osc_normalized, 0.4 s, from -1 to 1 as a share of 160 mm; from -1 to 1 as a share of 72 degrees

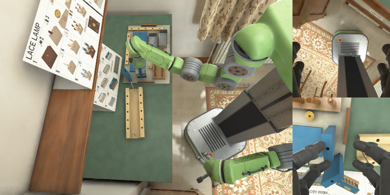R 406 -557 172, 0 1 -100, 40 92 1, 43, tips 18 -32 146, 18 27 146, -18 27 146, -18 -27 146. L 373 117 221, 0 0 -100, 0 -100 0, 126, tips 18 74 147, 18 -74 147, -18 -74 147, -18 74 147. Base. Camera 559 -8 1213, -9 -33 -94, -88 46 -8

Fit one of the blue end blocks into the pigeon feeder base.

[-0.041, -0.152, -0.063, 0.006, -0.001, -0.025, 0.31, 0.000, -0.013, 0.009, 0.000, 0.028, 0.008, 0.000, 0.028, 0.008, 0.000, -0.028, 0.008, 0.001, -0.003, 0.000, 0.000, 0.000, 0.000, -1.00, 0.000, 0.000, 0.000, 0.000, 0.000, 0.000, 0.000, 0.000, 0.000, 0.000, 0.000, 0.000, 0.000, 0.000, 0.000]
